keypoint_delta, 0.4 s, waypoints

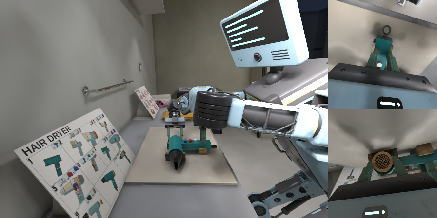R 42 368 824, -6 69 -72, 100 1 -7, 54. L 174 345 750, 0 100 0, -8 0 -100, 26. Base. Camera 424, -1 23 97, 100 5 0

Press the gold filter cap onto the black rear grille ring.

R500501492510498497489498498 L499508500501500496502500505 B500500500
